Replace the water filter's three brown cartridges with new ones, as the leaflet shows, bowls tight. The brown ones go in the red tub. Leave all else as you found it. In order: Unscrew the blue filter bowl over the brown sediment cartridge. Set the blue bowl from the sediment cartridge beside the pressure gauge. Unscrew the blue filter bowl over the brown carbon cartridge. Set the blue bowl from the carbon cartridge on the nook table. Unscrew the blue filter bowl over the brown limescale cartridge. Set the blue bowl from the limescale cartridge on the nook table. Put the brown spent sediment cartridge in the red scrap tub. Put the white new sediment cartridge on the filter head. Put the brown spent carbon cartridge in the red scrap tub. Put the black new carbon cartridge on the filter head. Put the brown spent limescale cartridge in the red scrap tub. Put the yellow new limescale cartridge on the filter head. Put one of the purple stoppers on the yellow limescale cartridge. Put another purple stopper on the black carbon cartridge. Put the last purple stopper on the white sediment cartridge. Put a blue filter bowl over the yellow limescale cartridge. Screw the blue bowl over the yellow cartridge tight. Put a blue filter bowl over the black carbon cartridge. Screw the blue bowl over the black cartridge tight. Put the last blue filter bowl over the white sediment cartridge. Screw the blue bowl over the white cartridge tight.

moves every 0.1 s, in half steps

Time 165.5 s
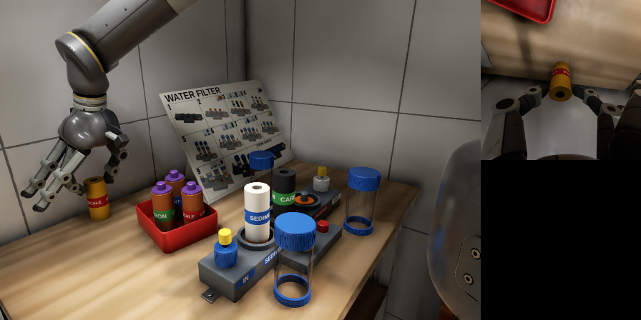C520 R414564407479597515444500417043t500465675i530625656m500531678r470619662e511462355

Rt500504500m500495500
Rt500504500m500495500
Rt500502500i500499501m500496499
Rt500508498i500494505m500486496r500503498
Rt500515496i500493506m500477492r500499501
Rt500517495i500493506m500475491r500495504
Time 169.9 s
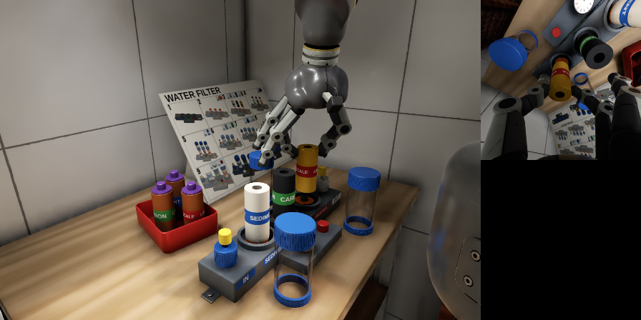C520 R531545399499597526400500495035t500468676i530595676m500527678r470599675e567401332

R498508499
R498510499
R500510500
R500510500
R500510500
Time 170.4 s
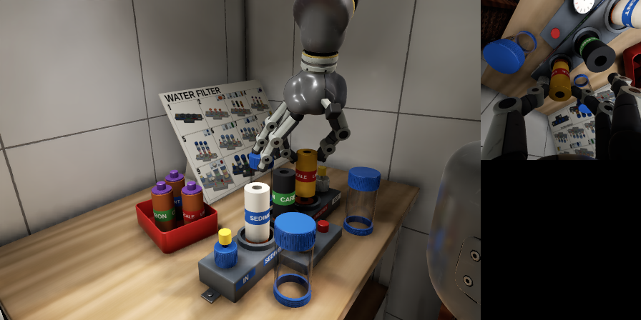C520 R530548399499597526400500495035t500468676i530595676m500527678r470599675e566402333

R500512500
R500512500
R500510500
R500510500
R501508498
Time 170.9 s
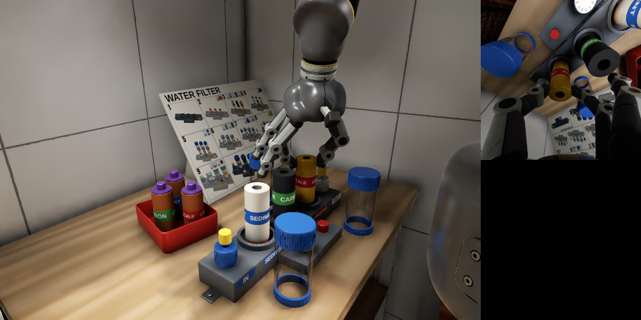C520 R530551399499597526400500495035t500468676i530595676m500527678r470599675e564403336

hold
hold
hold
R500500500502502501500t500510497m500486496r500499500
R499500502502504501500t500501500m500498500r500499500
